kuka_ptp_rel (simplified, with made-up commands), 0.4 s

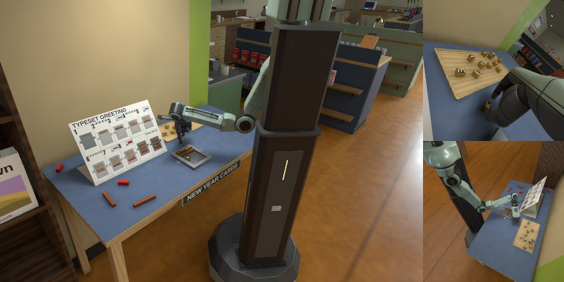R joints -82 14 90 -41 -107 90, 281 443 46, 5 -1 -100, 94 -32 5, 17, tips 19 30 148, 20 82 150, 8 52 89, -13 49 80. Torso joints 721. Base. Camera -1082 460 835, 85 -12 -51, -11 -99 4

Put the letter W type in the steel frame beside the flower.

PTP_REL {A1 0.20, A2 0.28, A3 -3.82, A4 1.00, A5 1.93, A6 3.52}
GRIP(17.2)
